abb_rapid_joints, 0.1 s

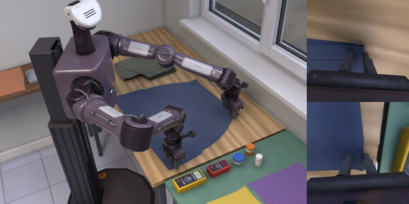R joints 101 46 -123 117 -62 -2 -54, 390 -181 13, -2 5 -100, 53 -85 -6, 29. L joints 84 -10 -135 17 -67 29 -21, 679 137 15, 12 14 -98, 53 -85 -6, 26. Torso joints 653. Base. Camera 439 -1193 1136, -9 79 -61, 100 5 -8
T_ROB_R: MoveAbsJ [100.8,45.8,-123.0,116.8,-61.8,-2.1,-54.3], vmax, fine, tool0;
T_ROB_R: g_MoveTo 29.4;
T_ROB_L: MoveAbsJ [84.4,-9.8,-135.5,16.6,-67.0,29.2,-21.0], vmax, fine, tool0;
T_ROB_L: g_MoveTo 26.1;
Set_torso [652.7];
Set_base [0.0,0.0,0.0];

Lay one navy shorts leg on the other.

T_ROB_R: MoveAbsJ [100.4,45.3,-122.9,116.5,-61.9,-1.7,-54.0], vmax, fine, tool0;
T_ROB_R: g_MoveTo 21.4;
T_ROB_L: MoveAbsJ [85.2,-6.5,-128.4,20.8,-67.8,22.4,-22.3], vmax, fine, tool0;
T_ROB_L: g_MoveTo 22.3;
Set_base [-0.2,0.0,0.0];
